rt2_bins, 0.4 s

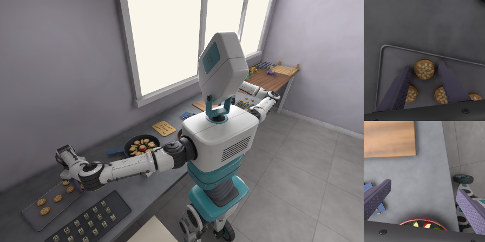R 389 -423 1038, 1 0 -100, -99 13 -1, 128. L 410 638 880, -1 0 -100, -74 67 1, 52. Base. Camera -372 480 1718, 69 -45 -57, -55 -84 0

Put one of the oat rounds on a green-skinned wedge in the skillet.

0 128 128 128 128 128 128 0 128 128 127 128 128 127 152 128 128 128
